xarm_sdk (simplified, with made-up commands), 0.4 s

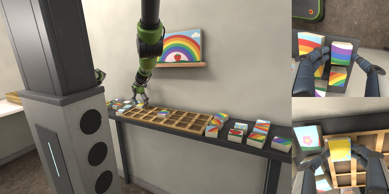R 492 206 35, 7 -2 -100, -1 -100 2, 45, tips 0 -31 145, 12 31 147, -12 31 147. L 372 527 31, -5 0 -100, -5 100 0, 53, tips 0 35 145, 12 -35 147, -12 -35 147. Base. Camera -329 -454 408, 77 57 -29, 57 -82 -10
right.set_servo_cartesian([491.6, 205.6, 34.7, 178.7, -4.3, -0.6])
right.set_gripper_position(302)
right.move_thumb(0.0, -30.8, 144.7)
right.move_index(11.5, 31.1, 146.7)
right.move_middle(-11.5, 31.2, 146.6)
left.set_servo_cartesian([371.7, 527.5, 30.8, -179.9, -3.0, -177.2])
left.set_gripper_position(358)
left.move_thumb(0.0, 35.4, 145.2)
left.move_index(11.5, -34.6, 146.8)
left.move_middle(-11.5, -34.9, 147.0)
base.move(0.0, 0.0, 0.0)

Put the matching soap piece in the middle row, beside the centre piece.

right.set_servo_cartesian([491.9, 205.0, 33.8, 179.8, -3.3, -0.7])
right.set_gripper_position(204)
right.move_thumb(0.0, -18.0, 142.2)
right.move_index(11.5, 19.9, 144.5)
right.move_middle(-11.5, 20.1, 144.5)
left.set_servo_cartesian([371.1, 527.7, 29.7, -180.0, -3.0, -177.2])
left.set_gripper_position(365)
left.move_thumb(0.0, 36.4, 146.2)
left.move_index(11.5, -35.1, 147.0)
left.move_middle(-11.5, -35.2, 147.2)
base.move(0.1, 0.0, 0.0)
